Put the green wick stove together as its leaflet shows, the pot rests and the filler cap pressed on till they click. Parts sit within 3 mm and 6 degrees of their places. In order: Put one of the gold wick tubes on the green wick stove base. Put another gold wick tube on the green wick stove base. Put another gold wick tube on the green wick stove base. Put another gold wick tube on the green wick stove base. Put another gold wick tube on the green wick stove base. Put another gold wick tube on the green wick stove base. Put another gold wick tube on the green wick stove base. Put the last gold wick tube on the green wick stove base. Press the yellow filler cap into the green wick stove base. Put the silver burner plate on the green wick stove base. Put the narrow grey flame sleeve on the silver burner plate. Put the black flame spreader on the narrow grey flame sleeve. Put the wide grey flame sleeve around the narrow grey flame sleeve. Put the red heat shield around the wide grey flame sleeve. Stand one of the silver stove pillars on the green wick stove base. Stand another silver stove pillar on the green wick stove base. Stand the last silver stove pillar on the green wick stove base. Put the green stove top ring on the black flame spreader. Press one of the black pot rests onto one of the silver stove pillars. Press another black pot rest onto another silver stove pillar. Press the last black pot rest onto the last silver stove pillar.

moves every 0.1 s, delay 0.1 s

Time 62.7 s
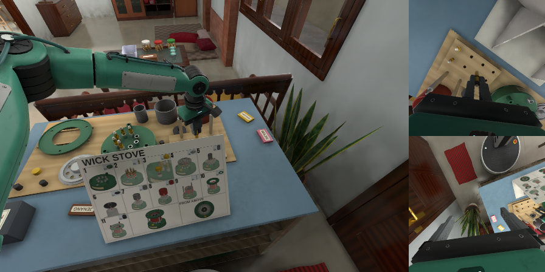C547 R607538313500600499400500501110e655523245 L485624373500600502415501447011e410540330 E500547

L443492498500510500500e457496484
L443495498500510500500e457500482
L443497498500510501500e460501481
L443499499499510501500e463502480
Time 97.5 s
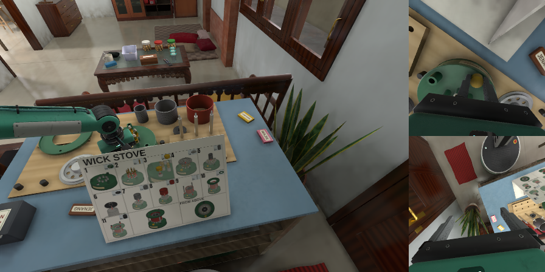C547 R607538313500600499400500501110e655524246 L424650359500600501418501443029e362554303 E500547

L499510498
hold
hold
L499503498
L499498498
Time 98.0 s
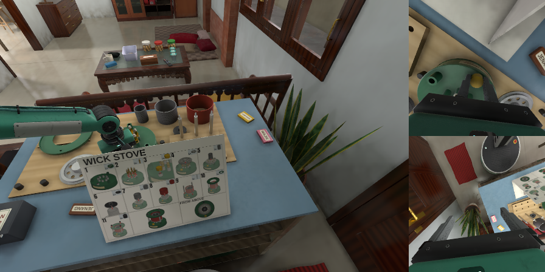C547 R607538314500600499400500501110e655524246 L424650359500600501418501443029e362554303 E500547

L499497498
hold
hold
hold
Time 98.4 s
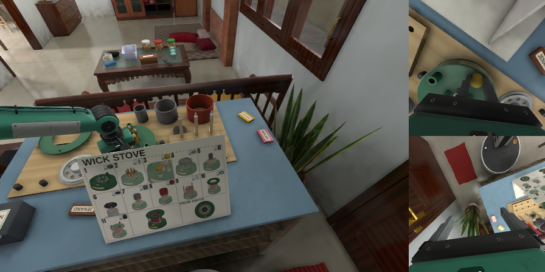C547 R607538313500600499400500501110e655523245 L425650358500600501418501443029e362553302 E500547

L499497499500501500513
hold
hold
hold
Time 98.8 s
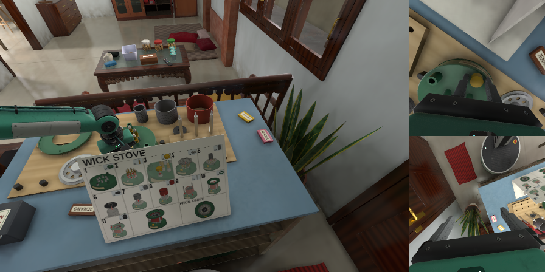C547 R607538313500600499400500501110e655524245 L424650358500600501418501443042e362553302 E500547

L500497499
L500490499
L500480499e499491498
L500469499e498485496
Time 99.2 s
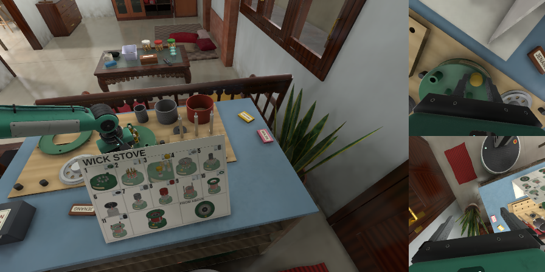C547 R607538313500600499400500501110e655524245 L425647358500600501418501443042e361551301 E500547

L499462499e497484494
L496465499499501500500e496488493
L491473499499503500500e495491492
L479485500500505500500e491495487
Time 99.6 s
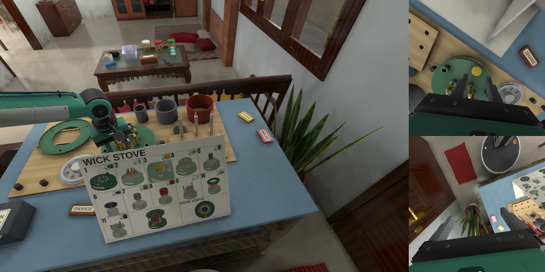C547 R607538313500600499400500501110e655524246 L423632358500600501417500445042e359545297 E500547

L467497501500507500524
L456509501500508500500
L451517500500510500500
L449522500500511500500e487510481
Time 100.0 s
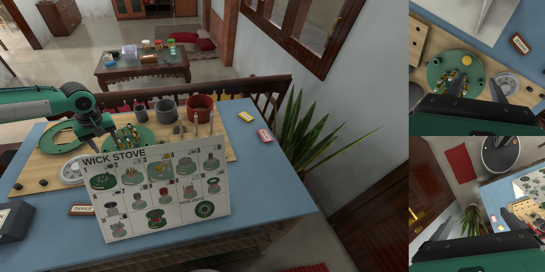C547 R607538313500600499400500501110e655523246 L408632359500600501411501454066e352548288 E500547

L450524500501510500500e490508484
L451526500501510501500
L453527500500511501500
L456526500500510501500
